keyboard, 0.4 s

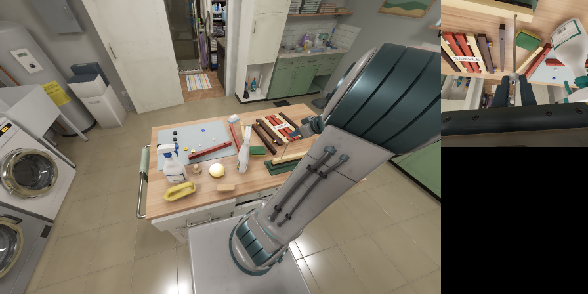R 332 455 492, -24 81 54, -86 7 -50, 16. Base. Head -14 48. Camera 725, 0 74 67, 100 0 0

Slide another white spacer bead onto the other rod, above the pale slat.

> d1 f20 k1 j2 x7
